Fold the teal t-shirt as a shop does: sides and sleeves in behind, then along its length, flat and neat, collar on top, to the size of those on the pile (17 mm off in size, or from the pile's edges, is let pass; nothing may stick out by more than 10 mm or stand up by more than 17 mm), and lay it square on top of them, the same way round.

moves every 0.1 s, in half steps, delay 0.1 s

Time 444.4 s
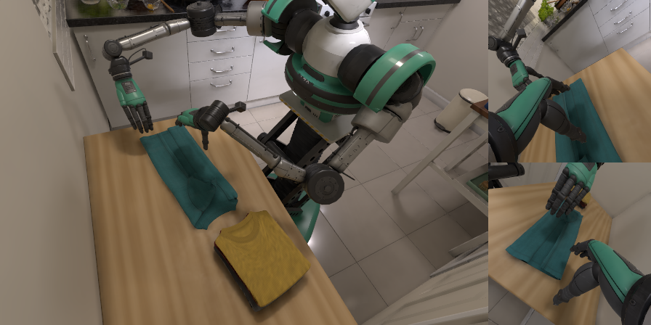C550 R427647417500600501559500420096t515488623i521606624m504607625r487607621l472601604e472587488 L476644401492599511559514420096t515512623i521398625m504393625r487393622l472398604e566624344

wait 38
R502500500t500506501i500494501m500495500r500495500l500499501 L494502509t500494502i500501500m500505501r500504500l500502501
R504502499t500509501i500491501m500494500r500494500l500497502 L485502519498500500500t500491501i500502500m500506500r500508500l500504502
R504504499t500508501m500494500r500494500l500497502 L482502525t500492501r500505500
R502506498t500506500i500494500m500494500r500494500l500496502 L482504525498500498500t500495500i500501499m500505500r500504500l500503501
R503506497t500505500i500496500m500494500r500494500l500497502 L483506523t500496500i500503498m500505500r500505500l500502501
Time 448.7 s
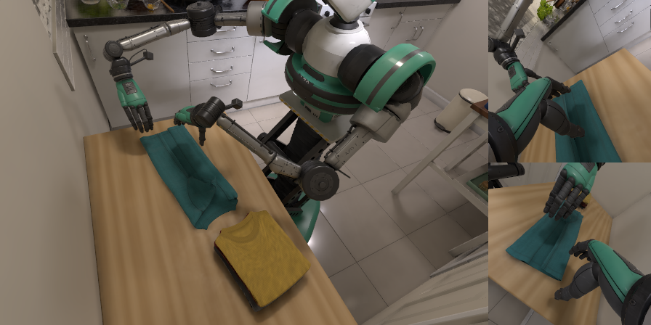C550 R427647417500600501559500420087t515497624i521597625m504600625r487600621l473598606e472588488 L473644405492599510559513420087t515503624i521405627m504399625r488400622l473404607e563624346

R505506495498500500500t500506500i500494500m500494500r500494500l500497501 L485506521498500500500t500495500i500502498m500505500l500503501
R505506497m500495500r500494500l500497501 L485506521498500500500t500495500i500490497m500505500r500505500
R504506499t500506500i500494500m500495500r500494500l500497501 L485508523t500495500m500505500r500505500l500503501
R505506497t500504500m500495500r500495500l500496502 L483508523498498500500t500495500m500505500r500505500
R505508497t500505500i500495500m500495500r500494500l500494502 L483508521t500495500m500505500r500505500l500505501
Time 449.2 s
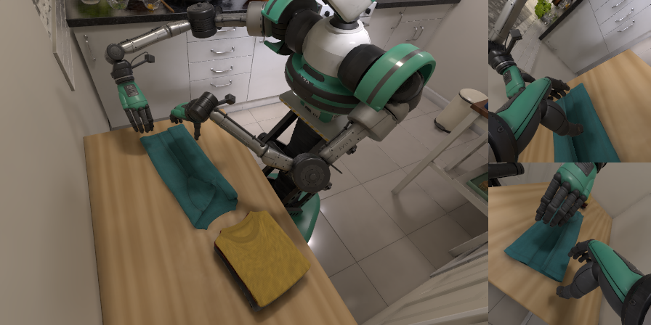C550 R428649416500600500559500420070t515505624i521588625m504591625r488590621l472592608e472588488 L469647411494599509559511420079t515496624i521397625m504408625r488408622l473409608e558622351

R505508497498500500500m500495500l500495501 L485508521498500500500t500496500m500505500r500505500
R505508497t500504500m500499500r500495500l500495500 L485510519t500496500m500505500r500505500l500505500
R505508497t501515499i500492500m500497500 L483510519498500500500t500496500m500505500r500505500
R505508497t500504500i500495500m500495500r500496500l500497500 L485510521t500496500m500505500r500505500l500504500e482486508
R505510497498500498500t500502500i500496500r500496500l500497500 L485510521498500498500t500496500m500505500r500505500e479478501
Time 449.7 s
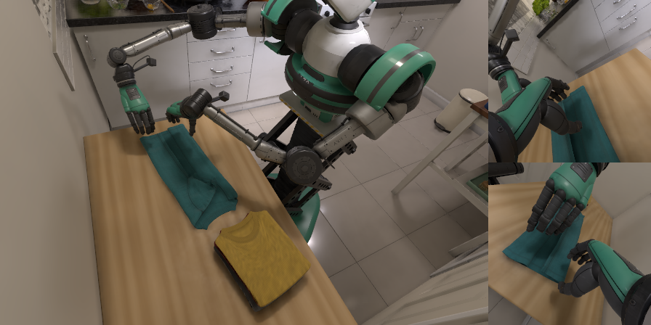C550 R429652415501600499559499420052t516516624i521581625m504585625r488583621l472585609e472590489 L465649416495600507559509420069t515490624i521396625m504415625r488416622l473416609e554621356

R505510495t499500500i500497500m500495500r500495500l500495500 L483512519t500496500m500505500r500505500l500504500e477474501
R505510495m500495500 L481514520m500505500r500505500e479474503
R507512495t500504500i500495500m500495500r500495500l500495500 L483516521498500500500t500497500m500505500r500505500l500505500e478476505
R507514497498500500500t500504500m500495500 L483518521t500497500m500505500r500504500e477476509
R505514497i500495500m500495500r500495500l500495500 L483520521498500500500t500497500m500505500r500505500l500505500e479476512
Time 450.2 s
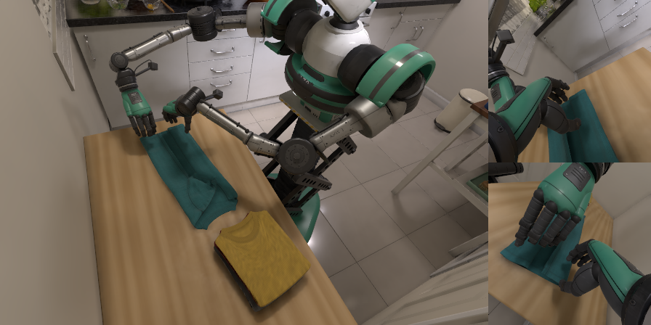C550 R431655414502600498559498420044t515518624i521575625m504577625r488576621l472578609e472591488 L460653422496600505559507420060t515485624i521396625m504423625r488424622l473422609e548614357

R505512497498500500500t500503500m499495500 L483520519498500500500t500497500m500504500e480476514
R507514495t501507500i500496500m500499500r500496500l500497500 L485520519498500498500t500497500m500504500r500504500l500503500e480478516
R505514495t501518496i500491498m500497499 L486518517t500497500e484482517
R505514495t500502500i500498500m500497500l500498500 L488518516t500497500m500502500r500502500l500502500e488488518
R503514497498500500500t500502500i500498500 L489518512t500497500e490492516
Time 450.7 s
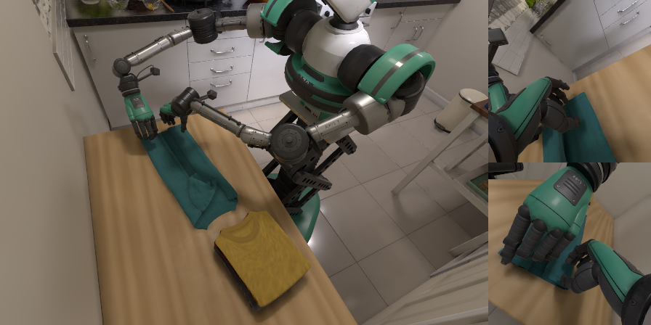C550 R432659413502600497559497420023t516531622i521566624m504571625r488570621l472573609e473593488 L456659426498600504560505420053t515481624i521396625m504429625r488429622l473427609e542608361

R504514499t500504500i500497500m500497500 L492516508t500497500m500501500e493494513
R502514498t500497501i500501500m500501500 L495514505t500497500e494494509
R502512498t499494501i500503500m500500501 L497512505t500494499i500507502m500502500r500490500l500490500e496494507
R502512498i500504501 L499514504t500499500i500505501m500501500r499500500l499500500e495494505
R500512500 L499514504t499500500i500509500m500499500r500503500l500503500e495496505
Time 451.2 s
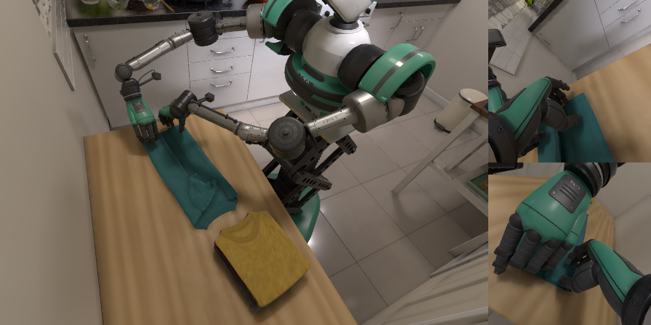C550 R433663412502600496560496420028t515526624i521568625m504570626r488570621l472572609e473594487 L454663428498600504559505420044t516475624i521400626m504431625r488425622l472423609e541606365

R500512500t500499500 L497512503i500510499m500499500l500504500e497496505
R500512498m500500499 L497510503i500510499r500502500l500502500e497496505
R502512498 L500510502i500511500
R502512500 L500510500i500513500
L500506500i500513500
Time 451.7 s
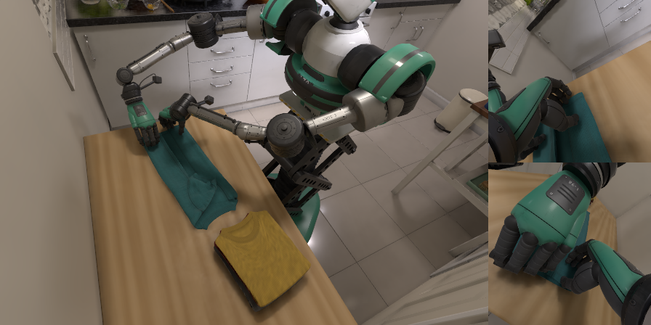C550 R433666412502600496559496420030t515524624i521569626m504569625r488570621l472572609e473596486 L454666429498600504560505420038t515476624i521416625m504431625r487430622l472428609e540606366

Li500512500
Lt501489498i500503500m500504500r500501500
Lt502476493i500507498m500508498r500502500l501502500
Lt503473492i500508498m500509498r500503500l501503500
Lt501488497i500505499r500503500l500504500
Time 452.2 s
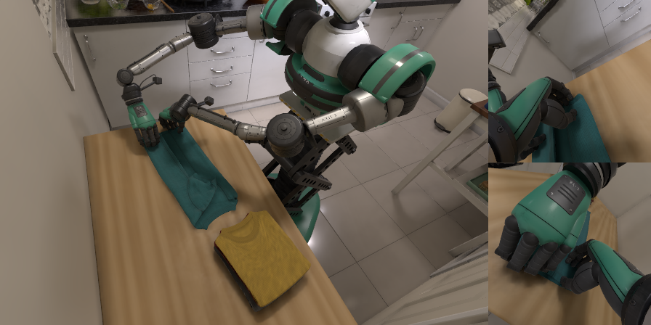C550 R433667412502600496560496420030t515524624i521569626m504569625r488570621l472572609e473596485 L454667429497600504559505420011t516460620i520431624m504436624r487432622l472429609e540606366

R500502500 L502502500t500504502i500499500m500502500r500504500l500504500
R500504500 L502504500t499510504i500497501m500500501r500504500l500504500
R500506500 L500504500t499509504i500497501r500504500l500503500
R500504500 L500504500t499507503i500498501m500500501r500502500l500502500
R500506500 L500506500t499505502i500498501r500501500
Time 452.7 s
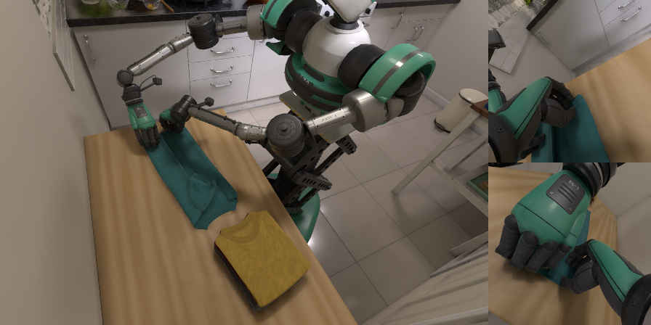C550 R433667412502600496560496420030t515525624i521569626m504569625r488570621l472572609e473596485 L454668429497600504559505420011t516461622i521431625m504440624r487438622l472435609e540606367

L500506500r500501500l500501500
L500506500t500504501l500501500
Rt500499501 Lr500501500l500501500
hold
R500504500500500498500 Lt500504501
R500506500
hold
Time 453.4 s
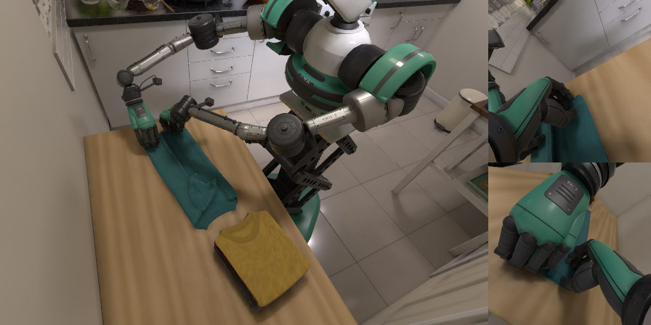C550 R433667412502600497559496420030t515525625i521569626m504569625r488570621l472572609e473597485 L454668429497600504560505420013t515463623i521429625m504440624r487439622l472437609e540606367

Lt500505502m500499501
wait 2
Lt500504501l500501500
Rt501499500 L500506498498500498500r500501500
L500502498497500497500t500505501i500501500r501500500l501500500
L500496500493500494500t500507501i500503500m500496500r500497500l500497500
L500494500t500510501m500493500r500493500l500493500
Rt500498500 Lt500507501i500504500m500495501r500495500l500495500
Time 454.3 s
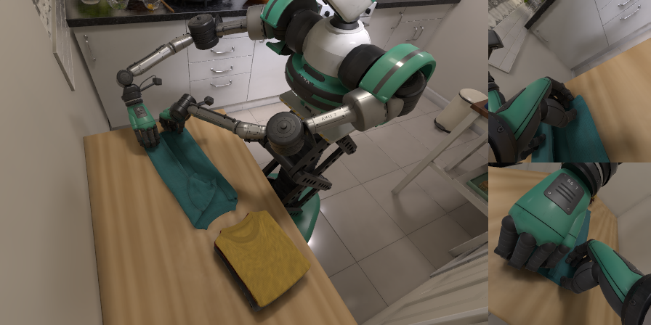C550 R433667412502600497559496420030t515525624i521569626m504569625r488570621l472572609e473597485 L454668429499600502560502420016t515465623i521430625m504439625r488439622l473437609e539605368

L498498500t500508501i500499500m500493501r500493500l500493500
hold
Lm500495500r500497500
Lt500501500
hold
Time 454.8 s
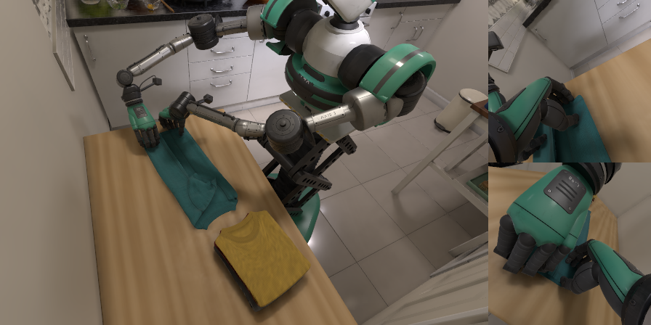C550 R433667412502600497559496420030t515524624i521569626m504569625r488570621l472572609e473597485 L454667429500600501560501420030t515476625i521431625m504431625r488430622l472428609e539605369

Lm499500500
Lm500501500
hold
Rt500499501
L500502500
L500504500
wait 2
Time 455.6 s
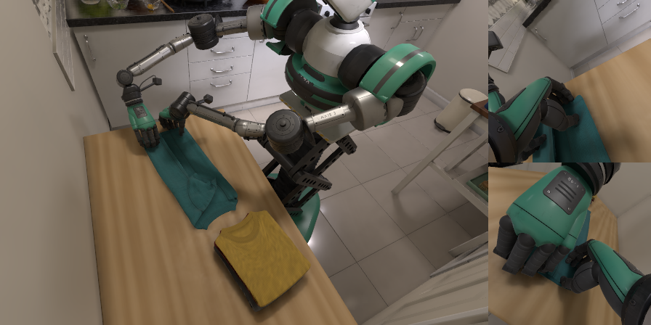C550 R433667412502600497559496420030t515524625i521569626m504569625r488570621l472572609e473597485 L454667429500600501560501420030t515476625i521430625m504430625r488430622l472428609e539605369

hold
R502506500500500500500 Lt500501500
R502506500502500500500 L500504500
R502506500503500503500
Rt500498500 L500504500
R500504500502500500500
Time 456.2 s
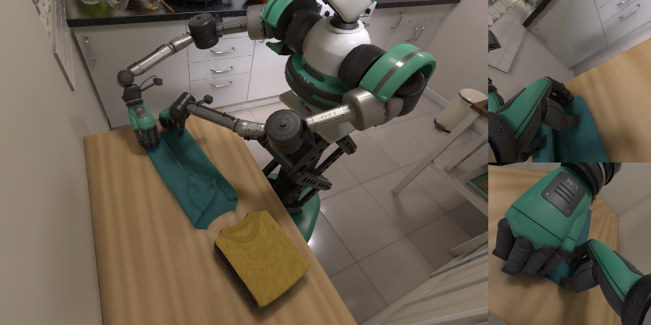C550 R433667412501600498560498420030t515524625i521569626m504569625r488570621l472572609e473596485 L454668429500600501560501420031t515476625i521430625m504431625r488430622l472428609e539605369

R500506502 L500506500
Lm500499501
Rt500501500i500499500m500499501r500499500l500498500 L500504498t500499500i500501500m500501501r500502500l500502500
R502506500t500504499i500497499r500494500l500494500 Lt500495499i500503499m500501500r500506500l500506500
R502506498t501511498i500494499m500498500r500494500 L501506496t501489498i500506499m500502499r500506500l500506500
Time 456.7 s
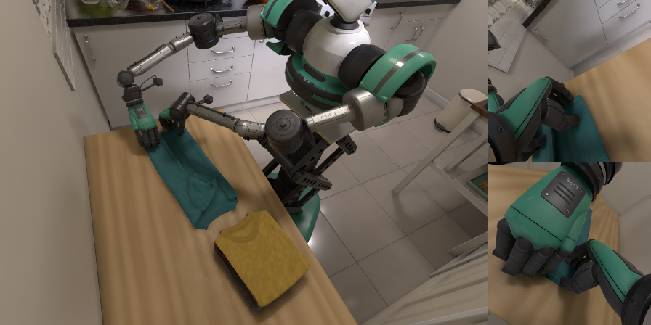C550 R433667412501600499560499420029t515524624i521568626m504569625r488570621l472571609e473596485 L454668429500600501560501420030t515476624i521431625m504431625r488431622l472429609e539605369

R502506498t502520495i500490497m500496498r500495500l501496500 L503506497t501482495i500509498m500504498
R502506498t502525492i500487497m500494498r500497500l501498500 L503504497t502477492i500511497m500506498r500502500l500502500
R502506498t502522491i500487496m500493498r500497500l500497500 L503504497t502478491i500512496m500507498r500502500l500502500
R503504497t501514494m500494499r500497500l500497500 L503502497t502485494i500510497m500506499r500502500l500503500
R503504497t501511496r500497500l500497500 L503504497r500503500
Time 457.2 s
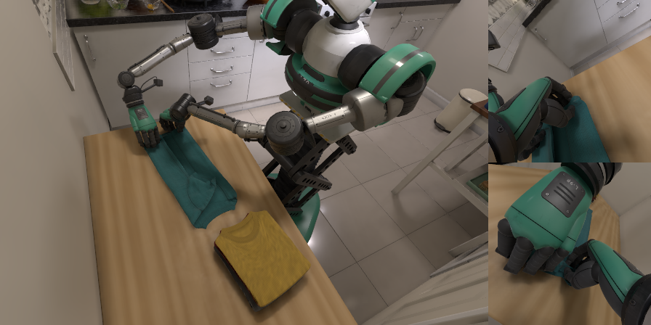C550 R434668411501600499559499420002t517544620i521560624m504563624r488562621l472564609e473596485 L454668428500600501560501420003t516456619i521440623m504437623r488437622l472435609e539605368

R503506497i499489497m500495499r500497500l500497500 L503504497t502486494i499512497m500505500r500503500l501503500
Rr500497500l500497500 L503504497r500503500l501503500
R503506497t501512495i499488497m500495499r500497500 L503504495t502485493i499513495m500505499r500503500l500503500
R505506495t502519491i499485495m500493498l500498500 L504506493t502481491i500515494m501506498r500503500l500503500
R506506493t502520490i500484494r500498500l500498500 L504506491i500516494m501506498
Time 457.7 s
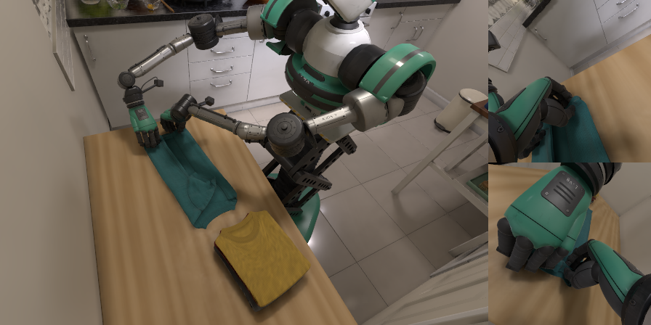C550 R434668411501600499559498420001t517543621i520559625m504560624r488558621l472560609e473597484 L455668428499600501560501420001t516456620i520440624m504441623r488441622l472440609e540606367

R505506495t502521490m501493498r500498500l500498500 L504506491t502480490
Ri500483493l500498500 L503506495r500501500l500501500
R502508498t502522489m501493497r500498500 Lt502480490i498517494m500506499r500501500
Ri498482493m500492497l500498500 Ll500501500
Lt502479490i499518494m500507498r500502500l500501500
Rt501523489r500499500 Li500519493l500502500
Rr500498500 Lt503478489m500507498r500502500
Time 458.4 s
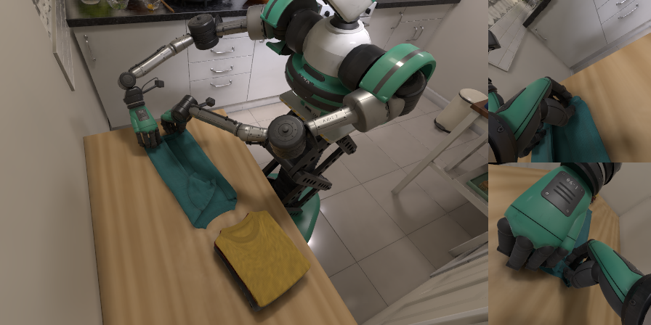C550 R435668410501600499559498420000t518543621i523558625m504558625r488555621l472556609e473597484 L456668427499600501560501420000t517456621i521440625m504442624r488444622l472442609e540606365

R502504500t501524488 L500504498
R500500502500498498500i497481492m501492496l500499500 L500498500t502477488m500507497r500502499l500501500
R500494502 L498494502498500500500i497519492m500507497
R500490502498500498500r500499500 L498490502496500499500
R500486500 L500484502i498520492m501507497r500501500
R500484500m500492497 L500482502
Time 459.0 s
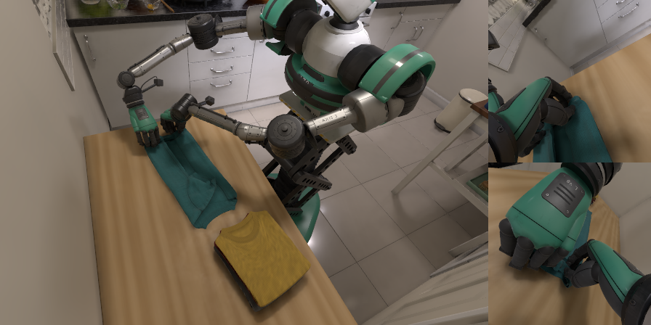C550 R435667410502600498560498420000t516544621i519559625m505558624r487553622l472555609e473596485 L455667427500600500560500420000t516456621i519439625m504443624r488446621l472444609e540605365

R500480500 L500482502
R500480500 L500482500l500501500
R500480498t503524488i501480492r500499500 L500480500
R503480497m500492496 L502478498e496484489
R503478497i501479492 L502478498e495478485
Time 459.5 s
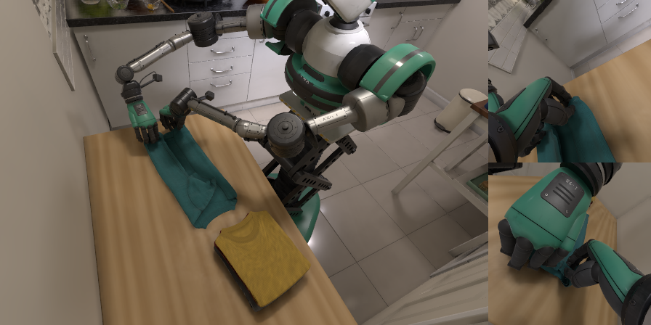C550 R435662410502600498560497420000t516544621i518559625m504558625r487553622l472555609e473595486 L455662427500600499560499420000t516456621i518439625m504444624r488447621l472445609e539603364

R503478497m500491496l500499500 L503478497e495480485
R505478497 L503476497t503477488e497484487
R503476497t504525487r500499500 L503474497
R502482498 L502484498
hold
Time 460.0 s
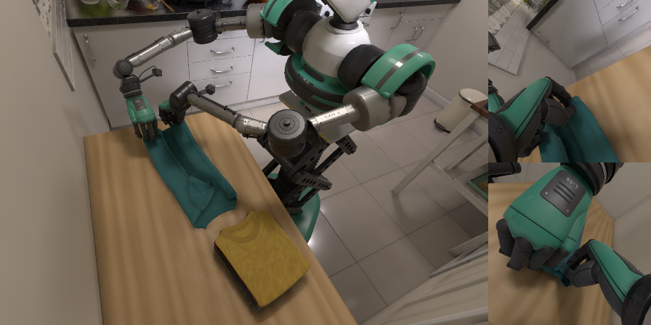C550 R435656409502600498560497420000t515544622i517559626m503557625r487552622l472554609e473593487 L456656426500600499560499420000t516456621i518439625m504444624r488447621l472445609e538598360

Rm501491496
hold
R500498498 L502498498
R503488495498500500500i503478491l501499500 L505488495
R507476489 L508474490498500498500
R509468488498500500500 L511466488497500497500
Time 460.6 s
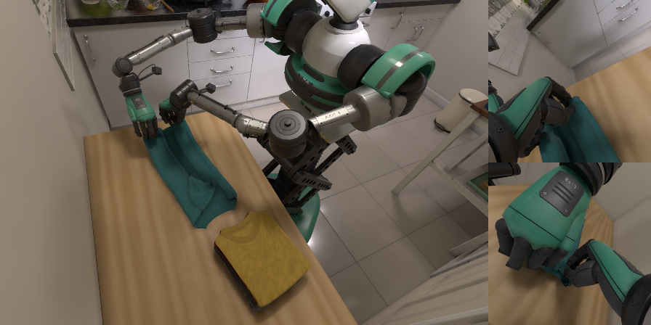C550 R436654408502600498560497420000t517544622i520559626m504557625r487552622l472553609e472592487 L456654426500600499560499420000t516456621i518439625m504444624r488447621l472445609e538598359

R511468486498500498500i494480492r500499500 L511466488497500497500
R511468486497500497500m501490496 L511468486497500497500
R512468484t504523488l500499500 L512468484
R512468484498500500500r500499500e496484499 L514468485498500498500
R512470484i495482492m501489495 L514468483497500497500e503472478
